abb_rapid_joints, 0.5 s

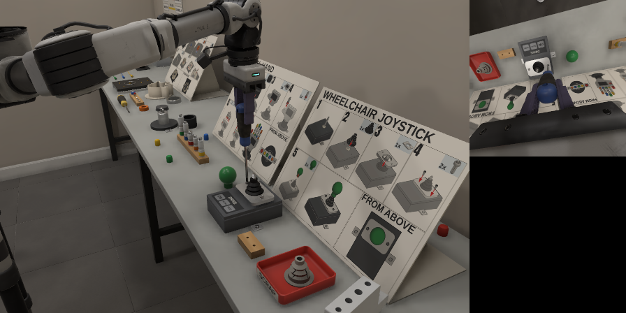R joints 84 102 -83 97 103 -95 23, 665 -290 233, 0 0 -100, 15 99 0, 31. Torso joints 654. Base. Camera 172 -988 541, 50 75 -43, 82 -57 -4
MoveAbsJ [84.2,102.3,-83.0,97.1,103.3,-95.2,23.0], vmax, fine, tool0;
g_MoveTo 31.1;
Set_torso [653.9];
Set_base [0.0,0.0,0.0];

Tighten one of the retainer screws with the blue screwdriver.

MoveAbsJ [84.2,105.1,-85.7,97.3,105.7,-92.3,84.7], vmax, fine, tool0;
g_MoveTo 22.4;
